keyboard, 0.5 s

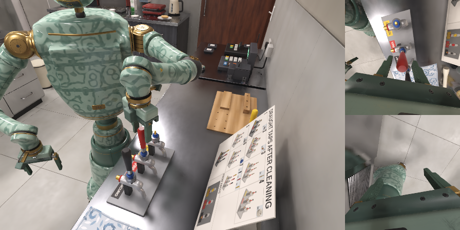R -539 738 547, 0 100 0, -97 0 -24, 110. L -86 441 470, -1 100 1, 70 1 -72, 52. Base. Camera 1561, 1 61 79, 100 -2 0

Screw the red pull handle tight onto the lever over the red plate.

L> q64
